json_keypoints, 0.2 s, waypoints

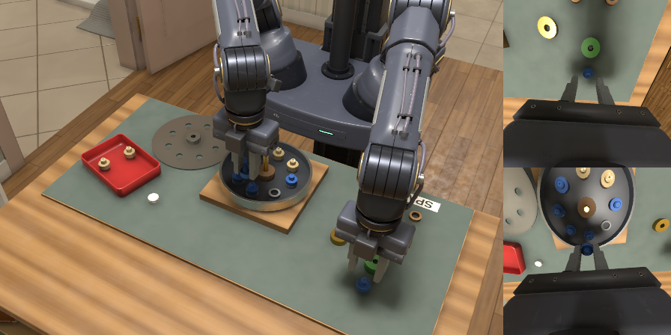R 526 35 110, 0 0 -100, 0 100 0, 22. L 602 308 70, 0 0 -100, 3 100 0, 35. Base. Camera 1171 414 822, -63 -36 -69, -49 87 -1
{"right": {"points": [526.4, 35.3, 230.2, 526.1, 13.8, 110.3, 526.3, 56.1, 110.2]}, "left": {"points": [602.8, 307.8, 190.5, 603.1, 335.2, 70.5, 601.6, 280.4, 70.5]}, "base": [0.0, 0.0, 0.000]}

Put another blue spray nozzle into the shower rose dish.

{"right": {"points": [505.8, 71.3, 229.2, 505.3, 61.0, 109.2, 505.4, 81.4, 109.2]}, "left": {"points": [602.9, 307.9, 190.4, 603.2, 335.3, 70.4, 601.7, 280.5, 70.4]}, "base": [0.1, 0.0, 0.000]}
